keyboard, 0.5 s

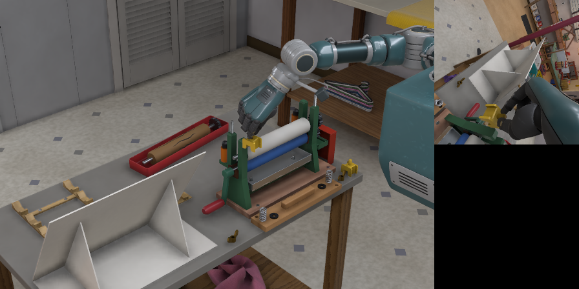R 83 843 1469, -24 91 33, -67 9 -74, 0, tips 14 35 125, 16 55 126, 6 44 68, -10 41 61, -22 40 55. Base. Camera 1116, 0 51 86, 100 1 0

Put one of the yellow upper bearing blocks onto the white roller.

> a33 r9 w55 e1
